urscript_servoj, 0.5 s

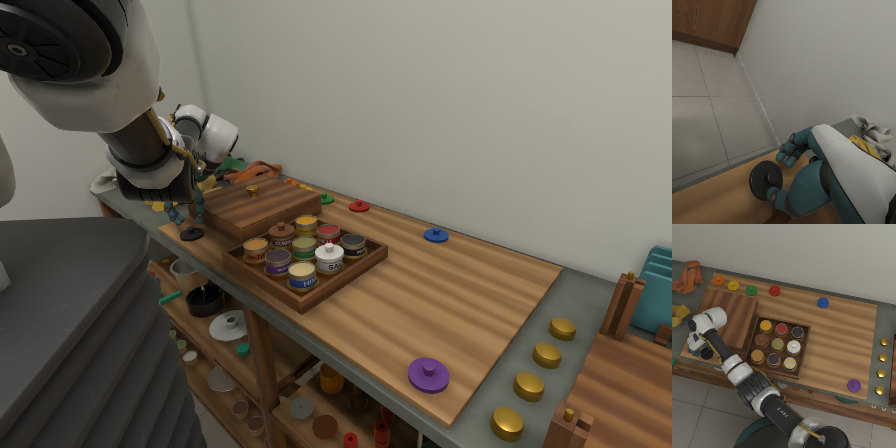R joints 47 -12 50 27 -86 -74, 579 -8 60, 0 0 -100, 13 99 0, 33, tips 16 22 125, 24 71 125, 6 71 125, -10 40 66, -22 39 60. Torso joints 400. Base. Camera -259 -351 456, 89 -1 -45, -3 -100 -3
servoj([0.8158, -0.2169, 0.8646, 0.4673, -1.4981, -1.2898])
rq_move(166)
set_thumb([0.016, 0.022, 0.125])
set_index([0.024, 0.071, 0.125])
set_middle([0.006, 0.071, 0.125])
set_ring([-0.010, 0.040, 0.066])
set_little([-0.022, 0.039, 0.060])
set_torso([0.400])
set_base([0.000, 0.000, 0.0000])

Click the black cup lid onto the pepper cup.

servoj([0.8270, -0.2104, 0.7816, 0.4775, -1.4354, -1.3241])
rq_move(204)
set_thumb([0.015, 0.031, 0.125])
set_index([0.024, 0.062, 0.126])
set_middle([0.006, 0.064, 0.125])
set_ring([-0.010, 0.041, 0.065])
set_base([0.000, 0.000, 0.0001])
